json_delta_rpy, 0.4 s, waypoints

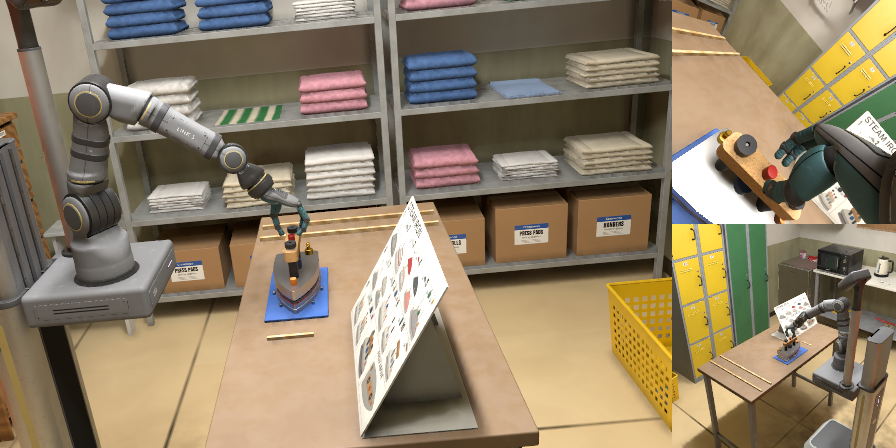R 503 5 162, 0 0 -100, 100 -1 0, 28, tips 13 19 104, 20 59 105, 5 60 105. Base. Camera 641 -1437 728, -2 93 -36, 100 -1 -9

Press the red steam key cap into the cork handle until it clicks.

{"arm": {"position": {"x": -42.1, "y": 0.0, "z": 63.5}, "rotation": {"roll": 0.0, "pitch": 0.1, "yaw": 0.1}, "grip": 0.86, "thumb": {"thumb_x": -0.1, "thumb_y": -22.2, "thumb_z": 0.1}, "index": {"index_x": -0.5, "index_y": 23.5, "index_z": 0.1}, "middle": {"middle_x": 0.0, "middle_y": 22.7, "middle_z": 0.1}}}
